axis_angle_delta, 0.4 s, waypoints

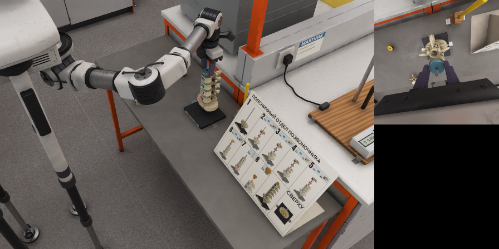R 746 -157 249, 0 0 -100, -1 -100 0, 36. Base. Camera 80 -1032 1171, 36 55 -75, 84 -54 1

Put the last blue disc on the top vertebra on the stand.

position: 0.0 0.0 -1.0; rotation: -0.43 -0.90 -0.02 0.1; gripper: 4.8
base: 0.0 0.0 0.0
